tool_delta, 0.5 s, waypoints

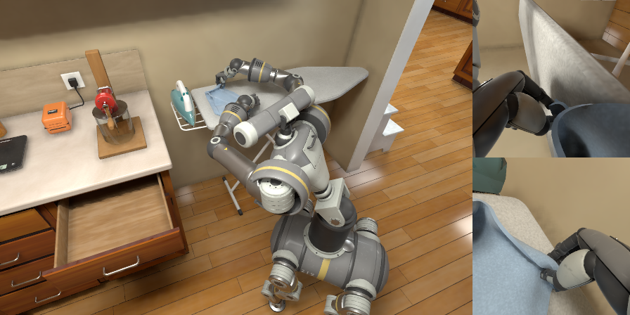R -94 864 1439, -8 99 7, -73 -11 68, 0, tips 13 35 103, 18 48 106, 3 45 105, -10 41 102, -23 42 92. L 69 876 1269, -32 66 68, -89 3 -45, 0, tips 12 -31 104, 14 -47 106, 6 -36 58, -8 -34 52, -17 -33 48. Camera 1768, 0 71 71, 100 0 0

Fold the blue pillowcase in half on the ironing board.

R500500500t502517493i498488495m501497498l500500500 L488507490500501500500t502483494i503520491m500500497r500500497l500500498
